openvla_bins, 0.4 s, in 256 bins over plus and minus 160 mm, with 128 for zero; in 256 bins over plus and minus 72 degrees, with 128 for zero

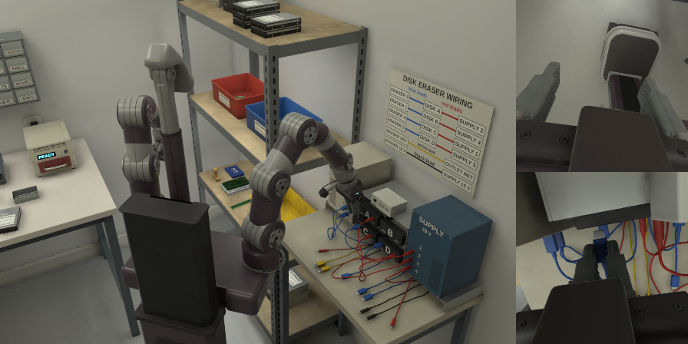R 338 129 1690, 31 73 61, 46 44 -77, 15. L -326 13 1759, 3 86 51, 95 13 -29, 94. Base. Camera 1138, -4 -86 -51

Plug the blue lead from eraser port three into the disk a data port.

139 125 132 129 129 127 0 127 128 127 128 128 128 255 128 128 128
